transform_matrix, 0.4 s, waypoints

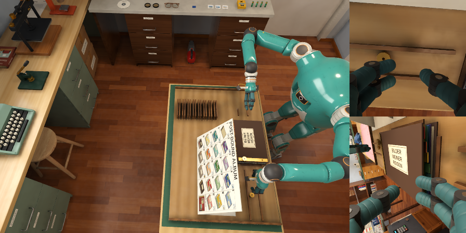R 476 3 913, 20 84 -51, -14 -49 -86, 20, tips 0 -19 145, 12 18 147, -12 18 146. L 610 419 889, 0 0 -100, -23 -97 0, 30, tips 0 24 145, 12 -23 146, -12 -23 147. Base. Camera 1051 547 2002, -10 -47 -88, -98 21 0
right matrix: 0.971 -0.136 0.196 0.476 -0.238 -0.490 0.838 0.003 -0.017 -0.861 -0.508 0.913; gripper: 0.020; thumb: 0.000 -0.019 0.145; index: 0.012 0.018 0.147; middle: -0.012 0.018 0.146
left matrix: 0.972 -0.235 0.002 0.610 -0.235 -0.972 0.001 0.419 0.002 -0.001 -1.000 0.889; gripper: 0.030; thumb: 0.000 0.024 0.145; index: 0.012 -0.023 0.146; middle: -0.012 -0.023 0.147
base: 0.000 0.000 0.000

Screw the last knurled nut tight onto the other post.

right matrix: 0.972 -0.132 0.194 0.476 -0.234 -0.496 0.836 0.003 -0.014 -0.858 -0.513 0.913; gripper: 0.019; thumb: 0.000 -0.018 0.145; middle: -0.012 0.018 0.147
left matrix: 1.000 -0.007 0.009 0.612 -0.007 -1.000 0.000 0.463 0.009 0.000 -1.000 0.865; gripper: 0.029; thumb: 0.000 0.025 0.146
